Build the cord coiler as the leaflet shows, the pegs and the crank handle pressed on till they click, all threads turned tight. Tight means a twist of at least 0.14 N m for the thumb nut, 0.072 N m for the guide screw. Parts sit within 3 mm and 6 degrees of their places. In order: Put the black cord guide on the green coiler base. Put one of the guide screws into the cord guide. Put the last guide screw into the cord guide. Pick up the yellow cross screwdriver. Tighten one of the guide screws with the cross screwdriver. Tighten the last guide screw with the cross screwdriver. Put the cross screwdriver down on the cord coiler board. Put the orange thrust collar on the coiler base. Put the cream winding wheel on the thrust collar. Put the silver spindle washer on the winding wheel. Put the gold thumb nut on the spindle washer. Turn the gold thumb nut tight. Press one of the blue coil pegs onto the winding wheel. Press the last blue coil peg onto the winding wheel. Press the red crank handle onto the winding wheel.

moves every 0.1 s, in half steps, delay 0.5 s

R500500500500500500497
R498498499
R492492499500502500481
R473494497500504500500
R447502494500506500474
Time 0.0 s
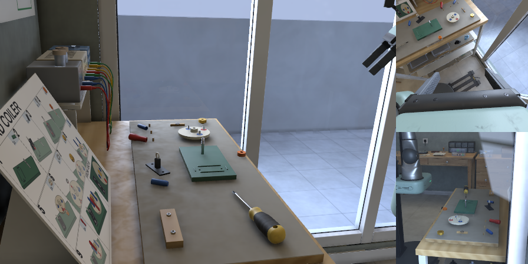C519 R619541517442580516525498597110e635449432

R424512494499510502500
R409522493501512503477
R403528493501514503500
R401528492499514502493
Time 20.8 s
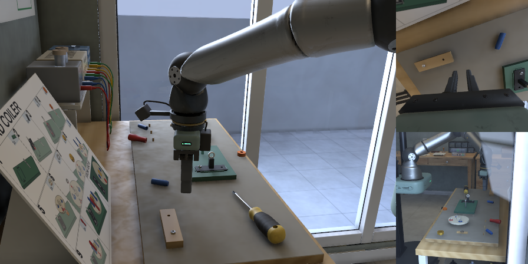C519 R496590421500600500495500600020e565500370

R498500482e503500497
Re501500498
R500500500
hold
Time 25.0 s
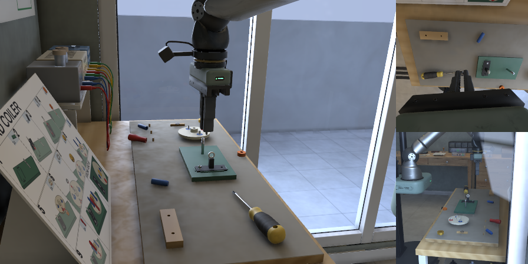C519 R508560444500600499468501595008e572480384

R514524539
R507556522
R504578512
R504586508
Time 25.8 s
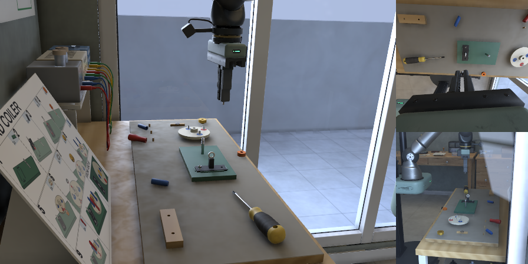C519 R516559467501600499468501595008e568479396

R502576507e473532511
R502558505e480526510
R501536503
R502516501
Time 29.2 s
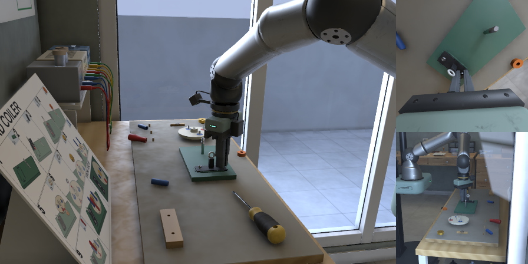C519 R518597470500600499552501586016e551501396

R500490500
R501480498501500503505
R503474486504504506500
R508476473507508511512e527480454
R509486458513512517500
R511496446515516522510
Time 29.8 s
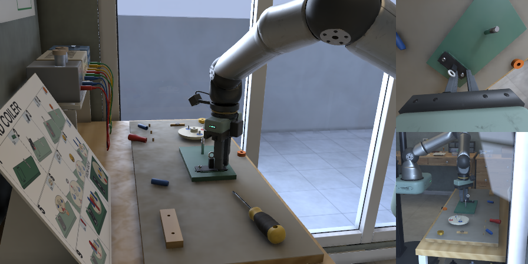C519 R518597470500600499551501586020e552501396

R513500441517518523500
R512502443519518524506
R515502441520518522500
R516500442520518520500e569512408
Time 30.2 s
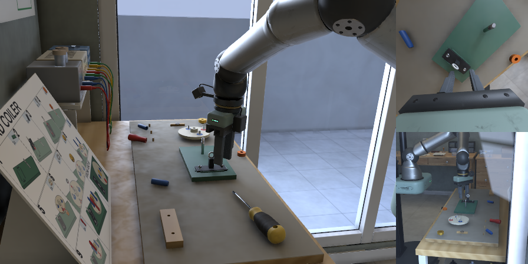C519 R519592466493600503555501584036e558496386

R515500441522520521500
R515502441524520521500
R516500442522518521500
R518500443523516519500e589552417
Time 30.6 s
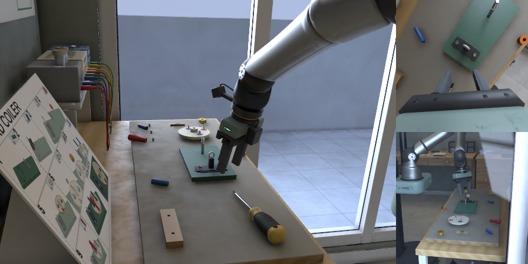C519 R521592453477595519566501575052e572493368

R513500452520514516500e582578419
R506500472512508508500e548566449
hold
R500500500
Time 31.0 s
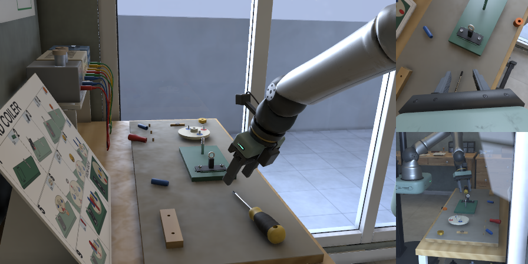C519 R525592440466586539576500565052e589499348

hold
hold
R505484480505486491500e531526479
R510470459512474483500e560548462
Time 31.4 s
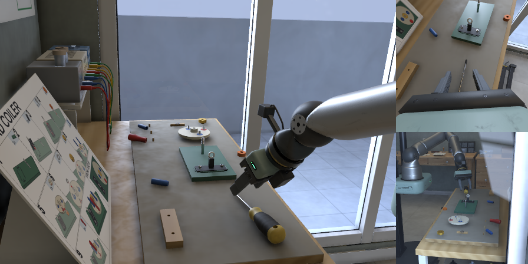C519 R527592432462577552581501558052e601511337

R516466438515472482500e583588451
R517470428513472481500e591606454
R519476428513472481500e580568473
R514486443516470478500e558512491
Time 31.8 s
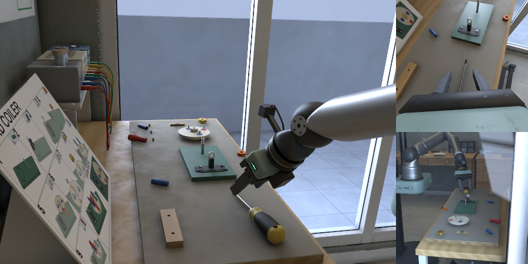C519 R527591431463577552581499559052e604513335

R507496469525450465500e530478500
R503498491535428451500e506458508
R499500502539420446500e499448510
R499502502540418446500
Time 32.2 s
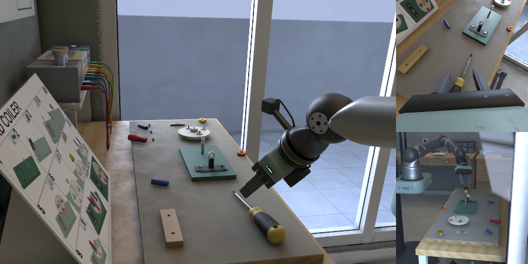C519 R531584417462577551564482575052e622530326

R500500500541418445500
R500500500539418444500
R500500500539418444500
R500500500541418445500
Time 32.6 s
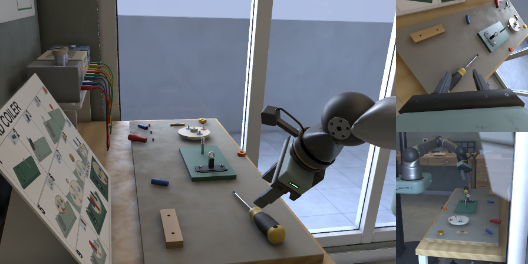C519 R532583411463577552517451585052e626522327

R501500498541418445500
R500500500539418444500
R500498500539418444500
R500500500539418446500
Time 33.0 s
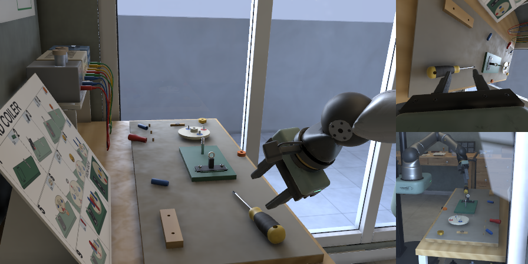C519 R532583411463577552444437554052e624508332

R500500500539418446500
R499500502541418445500
R500500500541418445500
R501500498539420446500
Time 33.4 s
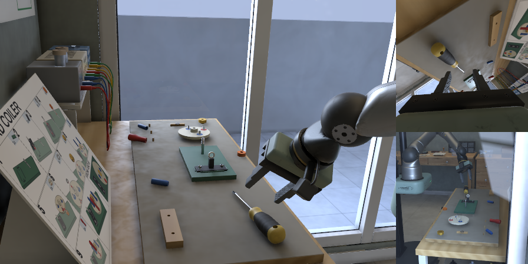C519 R532583411463577552407465486052e622495339

R500500500539420446500
R500500500541418445500
R500500500540418446500
R500500500539420446500
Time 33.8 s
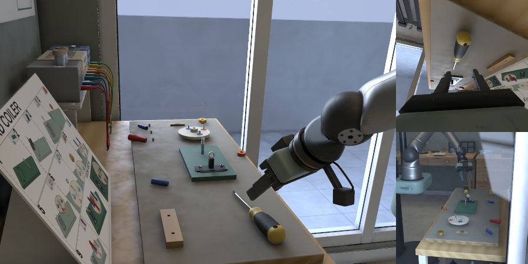C519 R532583411463577552432516428052e619485346

R500500500541420445500
R499500502540418446500
R500500500539418446500e489478526
R500500500539418444500
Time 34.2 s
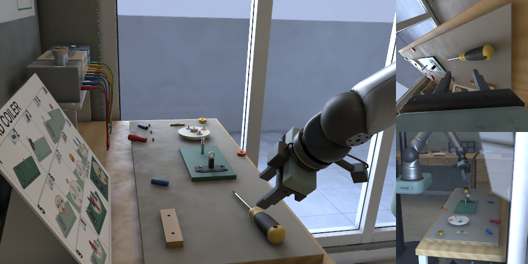C519 R532583411463577552501556417052e617478353

R501500498541418445500
R501500503539426450500
R500502500526454469500
R501506498517486489500
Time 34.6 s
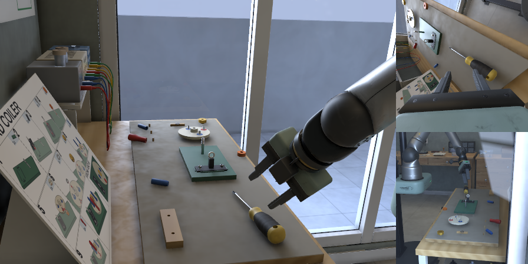C519 R532583411462577552569560460052e614473359

R504510495520498497500
R505514491527500497500
R505516491529502496500
R505516493532502494500
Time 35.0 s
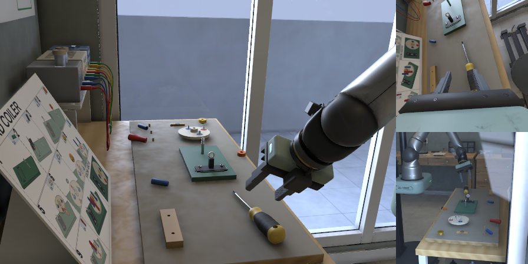C519 R532583411463576552593529524052e611469365

R507516492534502495500
R506516489532502494500
R505516491530502494500
R505514493528502493500
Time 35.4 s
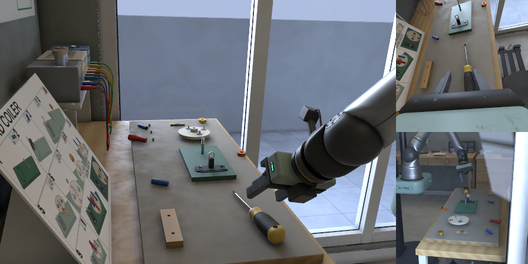C519 R533586410464568564593520531052e611479353

R505510493521502495500
R503506497514502497500
hold
hold
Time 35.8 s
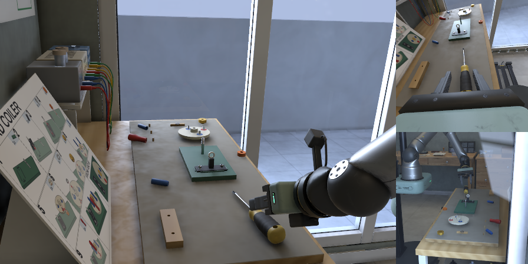C519 R534589408468552580594508533052e610493343

hold
R500506500
R500512500
R500522500
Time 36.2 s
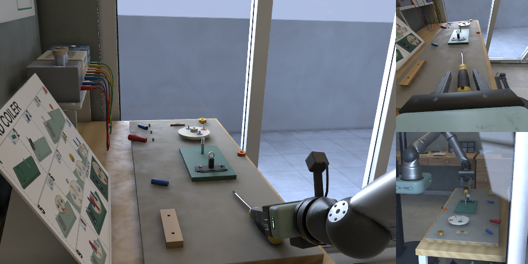C519 R535591407471541587595500532052e609499339

R501530498
R501530498
R500526500
R500518500
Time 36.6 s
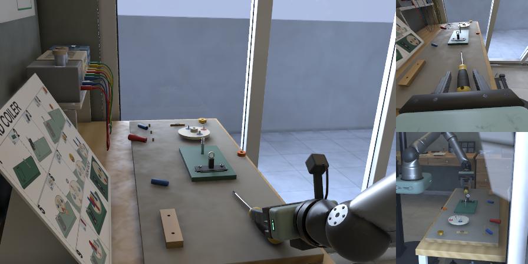C519 R535592407471541587595500532052e609500339

hold
R500502500
R500502500500498500460
R500502500500498500460
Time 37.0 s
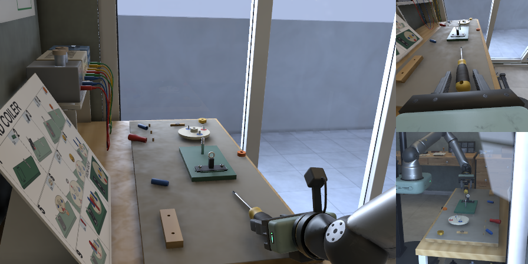C519 R535598407471541587595500532052e607505337

R500500500500500500460
R500498500500500500490
R500498500500500500490
R500500500500500500490
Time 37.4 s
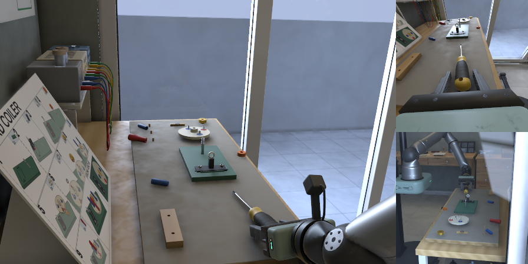C519 R535600407471541587595500532052e607506336

hold
hold
hold
hold
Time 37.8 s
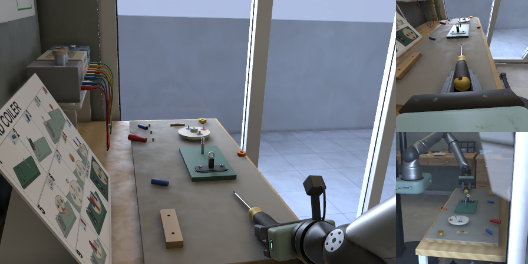C519 R535600407470541586594500533032e607506336

R502488501e509498499
R502474501
R500456500
R497444503498500499500
R495444513491502497500
R493450525485502495500
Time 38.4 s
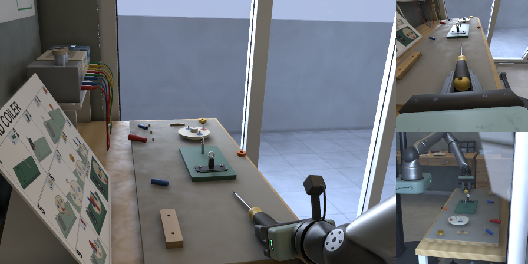C519 R535599407470541586594500533032e608506336

R490460535476502491500
R487466542470504489500
R484470545467504490500
R486470546467504490500
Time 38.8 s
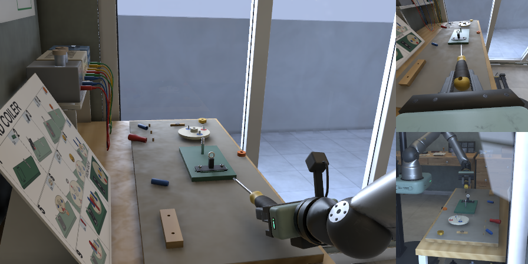C519 R535588408471544585595500532032e610494342

R486470544467502490500
R484470543465502490500
R485470541465504490500
R484468543467504490500
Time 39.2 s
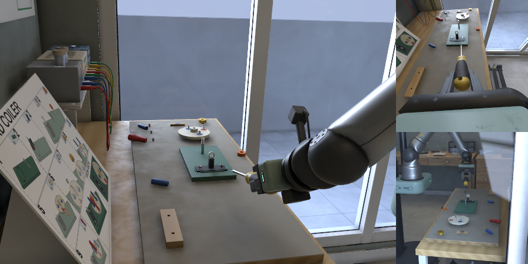C519 R532580417477564573595500530032e605475361

R484468543467502490500
R485466541467502492500
R487466542465504492500
R485466541465502492500
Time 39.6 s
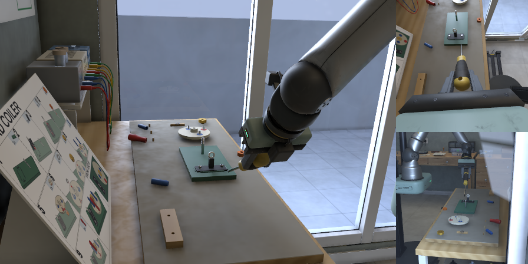C519 R529573427484583554596500528032e601460387

R483466541467502492500
R485464541467502492500
R485464541467502492500
R485466541467502492500
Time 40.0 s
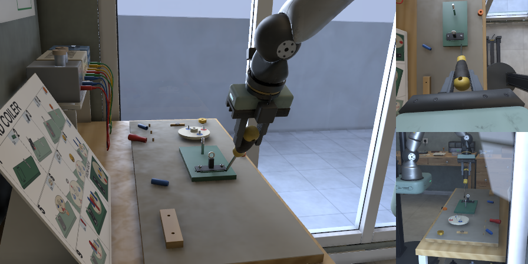C519 R526566436492595531597500525032e601455406

R485466541465502492500
R485464541465504492500
R485466541467504492500
R485472541470502494500e449528535
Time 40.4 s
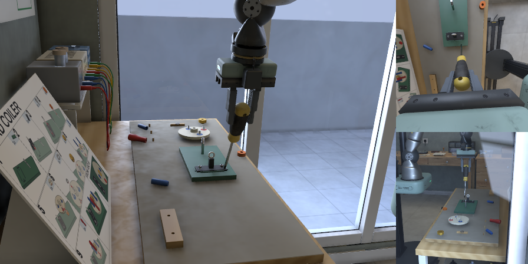C519 R523558446498600505597501523032e598455416

R485494541477502494500
R487516538484502496500
R490524528
R494522517
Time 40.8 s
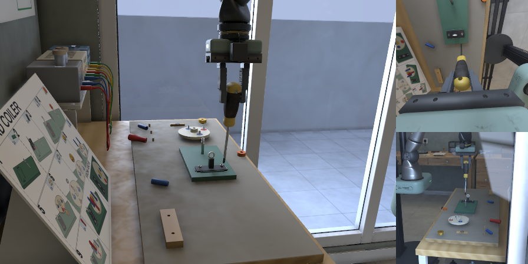C519 R519550455504597478598501521032e589459425

R497514508
hold
hold
hold
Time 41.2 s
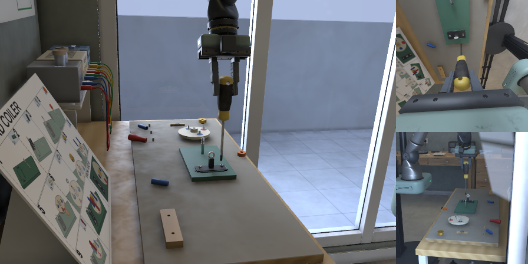C519 R516551463506594465598501520032e580465431

R504498508
R505498515
R507500522
R508502524
R506504519
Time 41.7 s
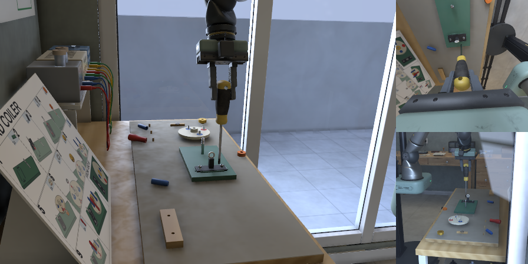C519 R516553464506594466598501520032e579466432

R504508512
R502510505
R499510502
R500510500
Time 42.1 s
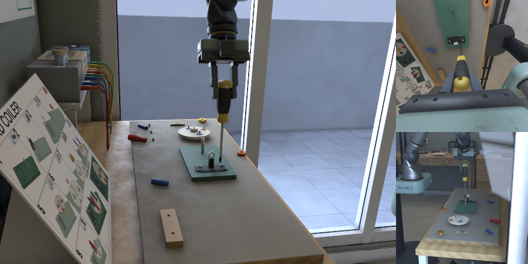C519 R517553467506594466598501520032e579466433

R500510500
R500508500
R500510500
hold
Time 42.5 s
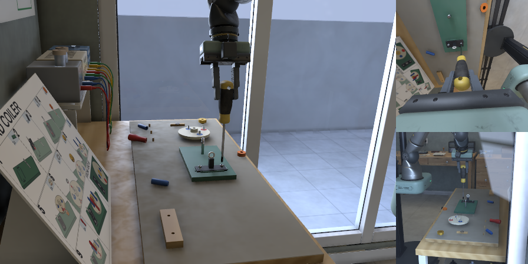C519 R518555470506594466598501520032e578467434

hold
hold
R501510498501498498507
hold
